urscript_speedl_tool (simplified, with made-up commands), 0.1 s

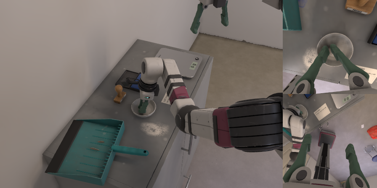R 204 498 816, 0 100 0, 94 0 34, 100. L -33 819 747, -19 98 -1, -6 0 100, 5. Camera 1653, -3 70 71, 100 4 0

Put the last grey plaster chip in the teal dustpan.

right: speedl(in_tool([0.000, 0.000, 0.000, 0.00, 0.00, 0.00]), a=5)
right: rq_move(0)
left: speedl(in_tool([-0.007, 0.005, 0.013, 0.00, 0.00, 0.00]), a=5)
left: rq_move(236)
